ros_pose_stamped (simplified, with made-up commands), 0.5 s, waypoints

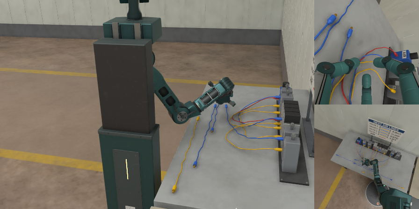R 484 -357 106, 79 -31 -53, -6 -90 43, 30, tips 0 -23 152, 20 12 152, -20 12 152. Base. Camera -1319 -496 874, 87 27 -40, 28 -96 -4
pose: {position: {x: 0.4836, y: -0.3574, z: 0.1059}, orientation: {x: 0.873, y: 0.070, z: 0.435, w: 0.210}}
gripper: {position: 0.0303}
thumb: {thumb_x: 0.0000, thumb_y: -0.0233, thumb_z: 0.1523}
index: {index_x: 0.0204, index_y: 0.0118, index_z: 0.1524}
middle: {middle_x: -0.0203, middle_y: 0.0117, middle_z: 0.1520}
base: {forward: 0.0000, left: 0.0000, turn_left: 0.000}

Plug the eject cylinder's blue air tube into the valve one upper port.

pose: {position: {x: 0.5705, y: -0.3243, z: 0.0561}, orientation: {x: 0.857, y: 0.209, z: 0.451, w: 0.132}}
gripper: {position: 0.0304}
thumb: {thumb_x: 0.0000, thumb_y: -0.0240, thumb_z: 0.1523}
index: {index_x: 0.0211, index_y: 0.0118, index_z: 0.1529}
middle: {middle_x: -0.0210, middle_y: 0.0124, middle_z: 0.1527}
